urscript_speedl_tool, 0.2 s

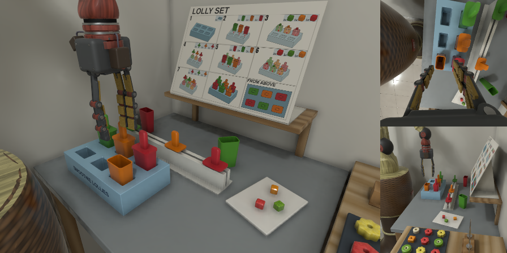R -159 205 449, 1 100 1, 49 -1 87, 56. Camera 394, 0 42 91, 100 -1 0

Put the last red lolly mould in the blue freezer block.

speedl(in_tool([0.095, 0.189, -0.036, 0.01, 0.00, -0.73]), a=5)
rq_move(115)
